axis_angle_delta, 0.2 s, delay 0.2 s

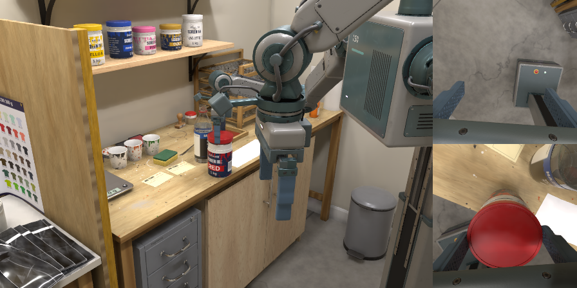R 452 -472 963, -1 0 -100, -28 -96 0, 97. L 451 378 1210, 0 0 -100, 0 -100 0, 110. Camera 585 891 1511, -8 -92 -39, -100 8 1

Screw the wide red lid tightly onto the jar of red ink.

right position: 0.0 0.0 -2.0; rotation: -0.45 -0.88 0.19 0.1; gripper: 8.7
left position: 0.0 0.0 0.0; rotation: -0.16 -0.99 -0.03 0.1
